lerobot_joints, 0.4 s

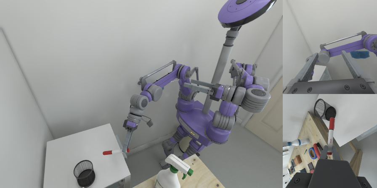R joints -21 31 86 14 47 60, 649 128 153, 46 41 -79, -57 -55 -61, 15. L joints 34 -21 74 87 100 72, 326 118 450, 40 -91 -11, -91 -38 -16, 80. Torso joints 277. Camera 789 479 733, -41 -72 -56, -89 45 7
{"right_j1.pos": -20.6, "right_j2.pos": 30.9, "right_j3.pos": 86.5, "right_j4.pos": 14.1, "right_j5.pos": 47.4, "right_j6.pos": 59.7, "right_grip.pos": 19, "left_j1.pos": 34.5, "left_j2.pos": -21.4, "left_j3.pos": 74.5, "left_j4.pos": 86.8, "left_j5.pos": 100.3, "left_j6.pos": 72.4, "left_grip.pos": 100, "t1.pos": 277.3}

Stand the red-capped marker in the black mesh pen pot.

{"right_j1.pos": -18.8, "right_j2.pos": 31.2, "right_j3.pos": 84.7, "right_j4.pos": 24.0, "right_j5.pos": 43.8, "right_j6.pos": 66.9, "right_grip.pos": 0, "left_j1.pos": 34.4, "left_j2.pos": -21.4, "left_j3.pos": 74.5, "left_j4.pos": 86.8, "left_j5.pos": 100.3, "left_j6.pos": 72.4, "left_grip.pos": 100, "t1.pos": 277.3}
